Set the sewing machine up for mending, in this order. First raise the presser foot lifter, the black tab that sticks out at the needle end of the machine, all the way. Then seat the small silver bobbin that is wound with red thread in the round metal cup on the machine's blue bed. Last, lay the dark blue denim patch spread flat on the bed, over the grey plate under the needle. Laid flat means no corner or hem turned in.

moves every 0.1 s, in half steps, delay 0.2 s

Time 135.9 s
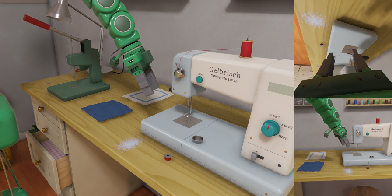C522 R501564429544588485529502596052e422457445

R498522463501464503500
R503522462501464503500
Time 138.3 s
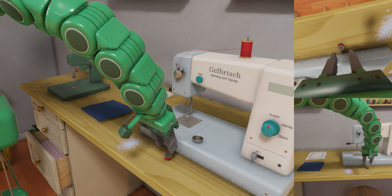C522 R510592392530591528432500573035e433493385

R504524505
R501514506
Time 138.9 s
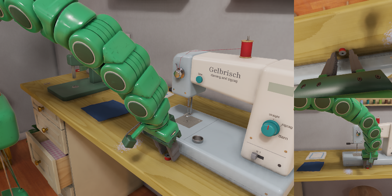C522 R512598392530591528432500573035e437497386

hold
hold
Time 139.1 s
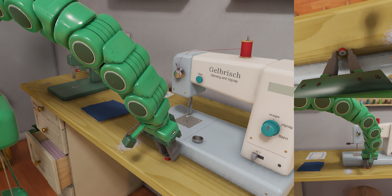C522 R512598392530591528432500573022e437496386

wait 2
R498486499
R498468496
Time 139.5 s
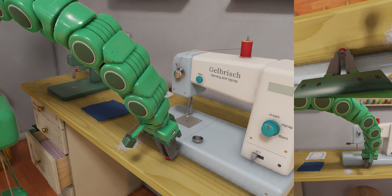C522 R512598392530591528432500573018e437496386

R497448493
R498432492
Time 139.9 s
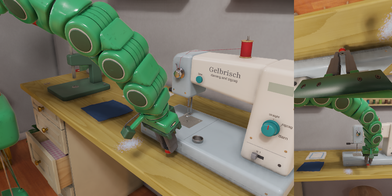C522 R511590391530591527432500573018e436492385

R555454507
R574484515e564520544
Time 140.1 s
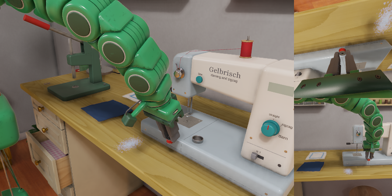C522 R514581391530591528432500573018e435487385

R575502520e565532542
R561512520
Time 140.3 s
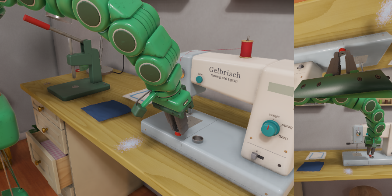C522 R520577392530591528432500573018e439486389

R537516512
R517520506
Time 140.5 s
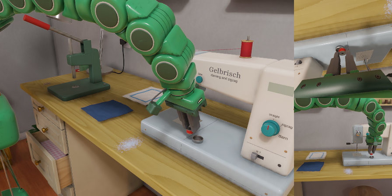C522 R528577394529591528432500573018e446489394

R506512502
hold
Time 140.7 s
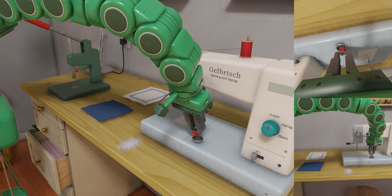C522 R531579396530591528432500573018e450493397

hold
hold
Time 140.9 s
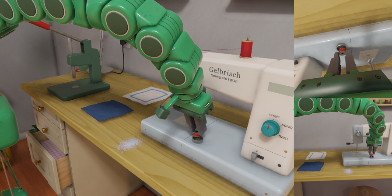C522 R532580396530591528432500573018e451494397

R503500499
R506500502
R506504502
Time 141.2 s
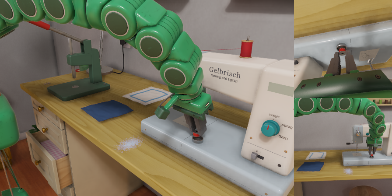C522 R532581396530591528432500573018e451494397

R504508500
R500510500
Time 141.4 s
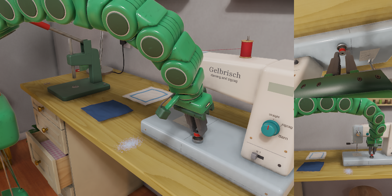C522 R532580396530591528432500573018e451494397

R499508502
R500508500
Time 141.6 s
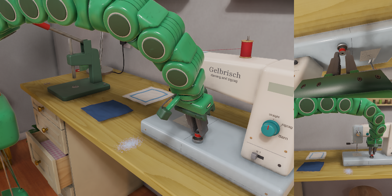C522 R533581396530591528432500573018e452495398

R500508500
R500508500
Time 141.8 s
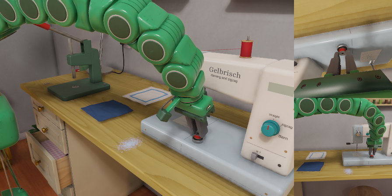C522 R533582396530591528432500573018e452496398

R500508500
R500508500
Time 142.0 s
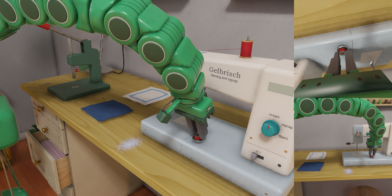C522 R533584396530591528432500573018e452497397

R500508500
R500506500
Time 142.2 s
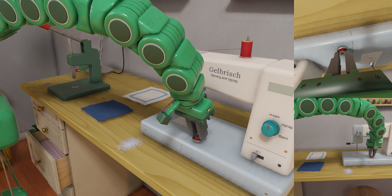C522 R533585396530591528432500573018e452497397

R500500500
hold
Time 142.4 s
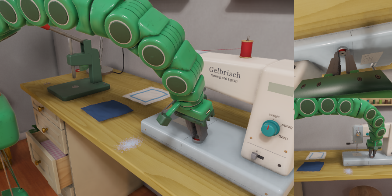C522 R533585396530591528432500573018e453497397

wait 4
R500500500500500500514
hold
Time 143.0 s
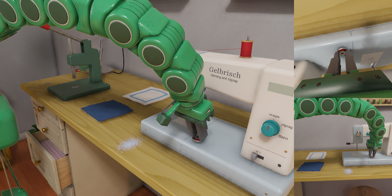C522 R533585396530591528432500573018e453497397

hold
hold
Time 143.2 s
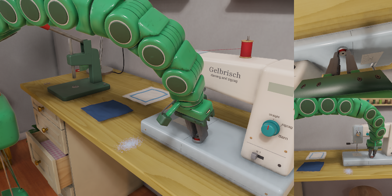C522 R533585396530591528432500573028e453497397

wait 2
R493482496
R484468492500500500503
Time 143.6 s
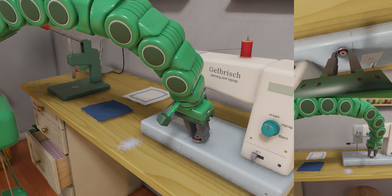C522 R533585396530591528432500573032e453497397

R467468500e467464493
R450476511500502500500e453460488
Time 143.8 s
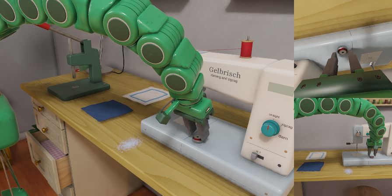C522 R532583395530591528432500573033e452496397

R442480520
R439486527501502498500
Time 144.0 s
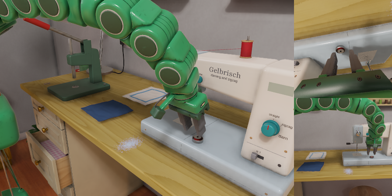C522 R528580396530591528432500573035e448492396

R437490535
R432494546503500499504
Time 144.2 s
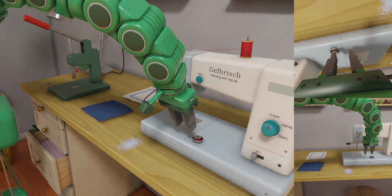C522 R521578398531591527433501574035e442487394

R431498558
R434498569503502499504
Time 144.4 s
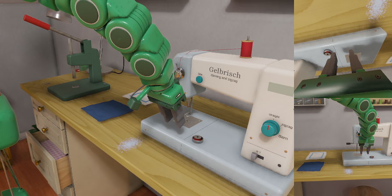C522 R514577403532590528433501575035e435481391

R434502576503502499500
R434502579503502499500
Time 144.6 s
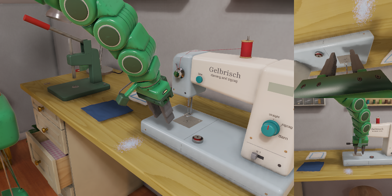C522 R507577410533590528434501575042e430477390

R434504579503502499500
R437502578503502499505
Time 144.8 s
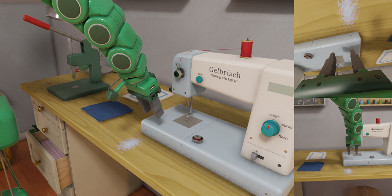C522 R500576418534590528434501575041e425473392

R437502578503502499500
R435506582503502499500
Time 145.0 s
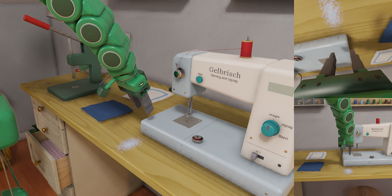C522 R492577427535589529435501576046e422470395

R436506580504502498500
R437508578504502498504
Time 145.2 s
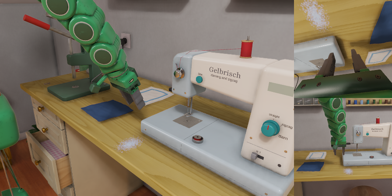C522 R486577436536589529436501577046e419467401

R434516579504502500500
R439524575503502499500
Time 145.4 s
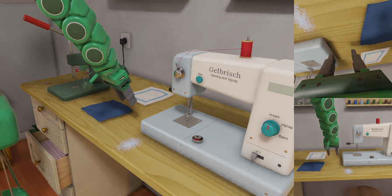C522 R479577445538588529437501577051e415465406

R441532569503502499500
R450532556
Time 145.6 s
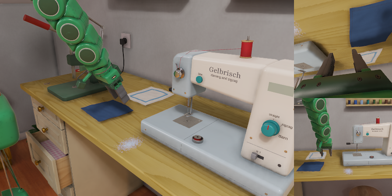C522 R471580454538588530437500578050e413464413

R462526540503500499500
R479516525
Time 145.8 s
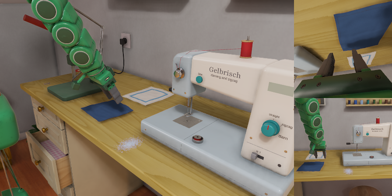C522 R465583461539587530438500578050e412465419

R491506511
hold
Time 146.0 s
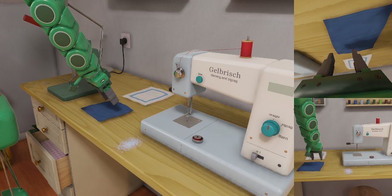C522 R462586465539587531438500578050e412466423

R500500500
hold
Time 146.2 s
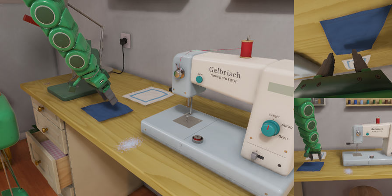C522 R461586466539587531438500578050e412467424

R502504501
R505516503
R509528504
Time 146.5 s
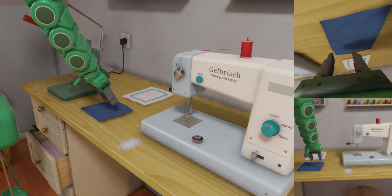C522 R461586466539587531438500578050e412467424

R512538503
R511544505
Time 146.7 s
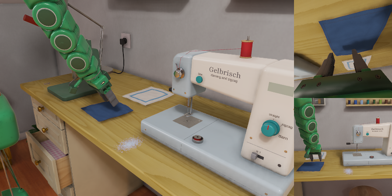C522 R462589466539587531438500578050e413468424

R507538504
R503528502
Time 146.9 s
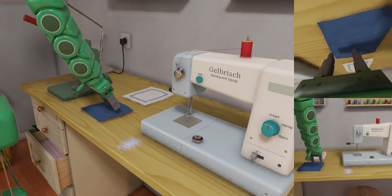C522 R463593466539587531438500578050e416472424

R500520500
R500512500
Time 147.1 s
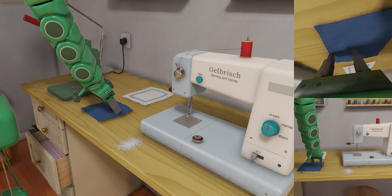C522 R464597467539587531438500578050e419476424

hold
hold
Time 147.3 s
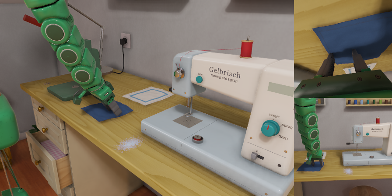C522 R464599467539587531438500578050e421478424

R500508500500500500490
R501508498500500500490
R501508498500500500490
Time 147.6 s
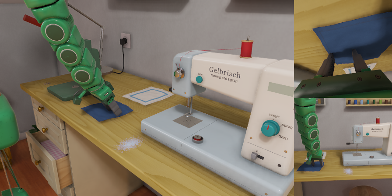C522 R464599467539587531438500578050e421478424

R501508498499500502490
R499508497501498503490
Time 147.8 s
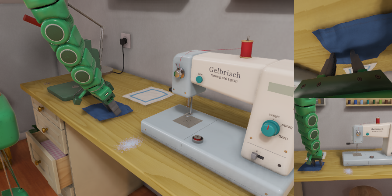C522 R465599467540586531438500578035e421478424

R499508497502498501490
R501508498500500500490
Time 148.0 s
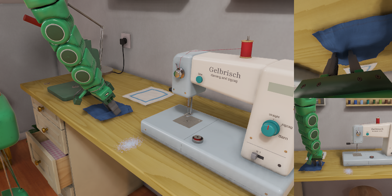C522 R465599466539587531438500578025e421478424

R500508500499500502490
R500508500499500502493
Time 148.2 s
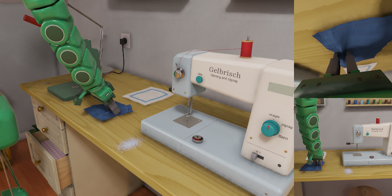C522 R465599466540586532437500578015e421478423

hold
R499508502500500500497
